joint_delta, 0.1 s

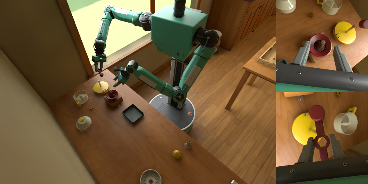R joints 68 90 -84 122 66 -50 138, 502 -455 219, 47 8 -88, 88 -16 45, 34. L joints 42 -3 -54 100 -151 80 23, 546 -205 256, 38 -58 -72, -75 -65 13, 50. Torso joints 784. Base. Camera 1056 524 1126, -47 -46 -76, -63 77 -8

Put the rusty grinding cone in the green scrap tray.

R498516499504488511496487 L561469418404513509544500 B500500500
